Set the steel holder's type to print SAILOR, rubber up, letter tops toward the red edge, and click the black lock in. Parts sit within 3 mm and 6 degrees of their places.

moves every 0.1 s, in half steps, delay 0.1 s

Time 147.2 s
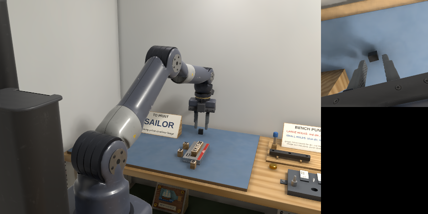C518 R549627559500600500597500474034e507543491

R499506498
R499502498
hold
hold
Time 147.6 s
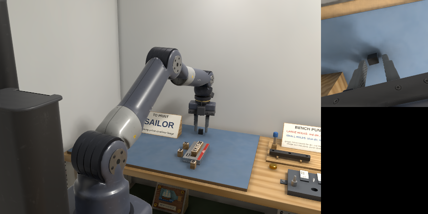C518 R549629559500600500597500474034e507543491

R500498500500500500466
hold
hold
hold
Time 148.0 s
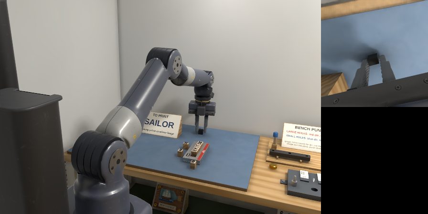C518 R549629559500600500597500474020e507543491

R500498497
hold
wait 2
R499488496
R498476490
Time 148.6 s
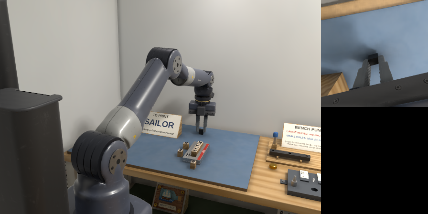C518 R549628559500600500597500474019e507543491

R490460465500502497500
R485452437
R478460406498504497500
R474480386497508495500
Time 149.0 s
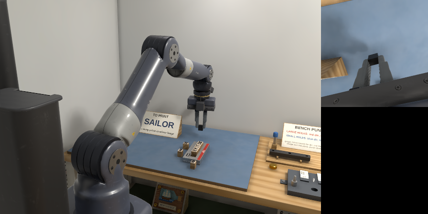C518 R546620546502600500596498473019e503529481

R470492377497508495500
R471496376498506497500
R470498374498506497500
R470498374497508495500
